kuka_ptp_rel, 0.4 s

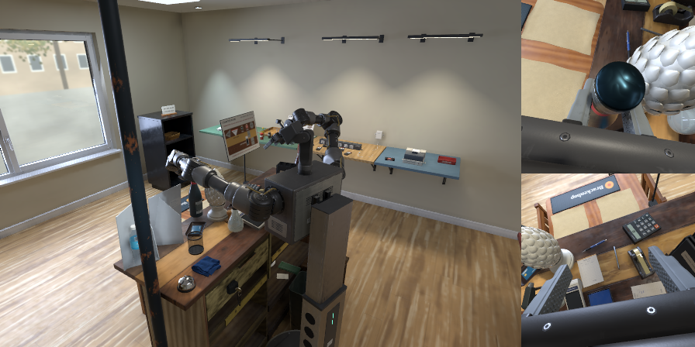R joints 136 45 -90 126 -84 1 -15, 527 -248 452, 71 11 -70, 15 -99 0, 96. L joints 104 17 -122 39 -34 58 -108, 767 168 268, 18 -67 -72, -97 -26 0, 32. Torso joints 909. Base. Camera -751 1010 1001, 68 -62 -38, -68 -74 0

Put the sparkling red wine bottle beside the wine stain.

R: PTP_REL {A1 -0.06, A2 0.05, A3 -0.03, A4 -0.08, A5 0.03, A6 -0.04, A7 -0.13}
L: PTP_REL {A1 -0.34, A2 2.82, A3 2.69, A4 6.63, A5 -0.63, A6 -5.28, A7 -0.01}
L: GRIP(0.3)
